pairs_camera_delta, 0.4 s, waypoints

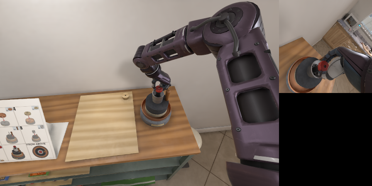R 92 -23 616, -8 67 73, 98 -8 19, 29, tips 12 18 105, 20 59 105, 6 60 105, -8 35 48, -18 34 43. Base. Camera 664, 0 -66 -75

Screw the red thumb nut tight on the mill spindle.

position x=-1 y=+1 z=-1 rotation rx=-0.1 ry=+8.2 rz=+9.3 grip=+2 thumb thumb_x=+1 thumb_y=-2 thumb_z=+0 index index_x=+0 index_y=+2 index_z=+0 middle middle_x=+0 middle_y=+2 middle_z=+0 ring ring_x=+0 ring_y=-1 ring_z=+1 little little_x=+0 little_y=-1 little_z=+0 | base forward=+0 left=+0 turn_left=+0.0
